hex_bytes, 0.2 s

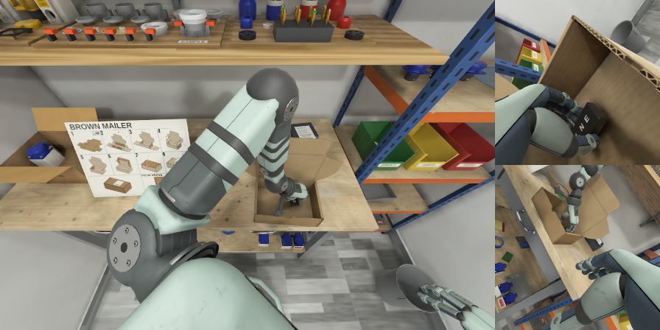R 402 492 -24, -7 97 22, -36 -23 90, 81, tips 12 -9 104, 17 85 106, 3 88 105, -11 89 102. L 180 624 322, -2 98 20, -99 0 -10, 27, tips 13 -19 105, 17 -59 105, 3 -59 105, -10 -57 102. Base. Head 41 52. Camera 1550, 0 78 62, 100 0 0

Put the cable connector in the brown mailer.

8008008008008008000098008008008008008008008008008008008008107FA84E800800800D92800800800800800800800800800800800800800800800800800
